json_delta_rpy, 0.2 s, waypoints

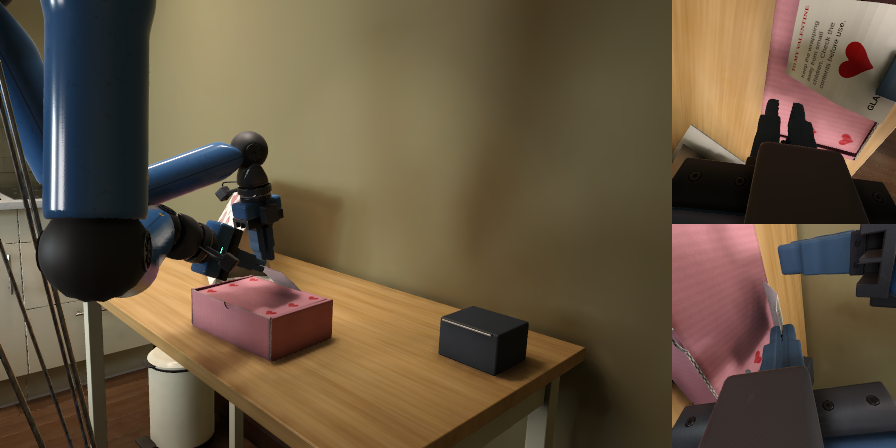R 434 -38 153, 91 -2 -41, 41 0 91, 0. L 509 23 148, 18 -1 -98, -98 1 -18, 13. Base. Camera -188 -764 390, 75 64 -16, 65 -76 3

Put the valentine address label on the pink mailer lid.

{"right": {"position": {"x": -2.3, "y": 6.4, "z": -3.1}, "rotation": {"roll": 0.1, "pitch": 0.3, "yaw": 0.2}}, "left": {"position": {"x": -0.1, "y": -0.2, "z": 0.1}}, "base": {"forward": 0.1, "left": 0.0, "turn_left": 0.0}}
